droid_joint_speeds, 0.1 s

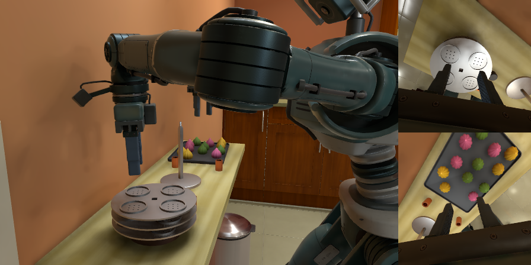R joints 111 55 -103 104 -77 92 -97, 447 -263 1026, -1 0 -100, -58 -82 1, 46. L joints 101 58 -94 103 -81 94 -114, 447 282 1004, -4 -2 -100, 36 -93 1, 51. Torso joints 380. Base. Camera 188 800 1188, 24 -95 -21, -97 -25 1

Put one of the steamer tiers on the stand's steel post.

[-0.22, 0.01, -0.11, 0.03, -0.19, -0.24, 0.45, 0.59, -0.08, 0.01, -0.24, 0.04, -0.11, -0.32, -0.08, 0.54, 0.000, 0.000, 0.000, 0.00]
